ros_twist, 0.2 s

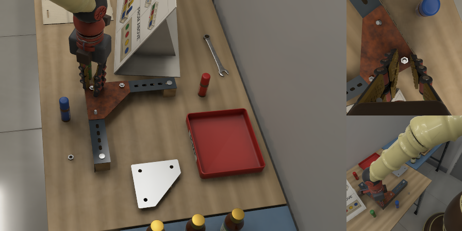R 359 516 65, 0 0 -100, -99 12 0, 22. Camera 634 -288 1079, -4 60 -80, 97 20 11

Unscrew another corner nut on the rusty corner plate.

twist: {linear: {x: 0.000, y: 0.000, z: 0.000}, angular: {x: 0.00, y: 0.00, z: 0.00}}
gripper: {position: 0.000}
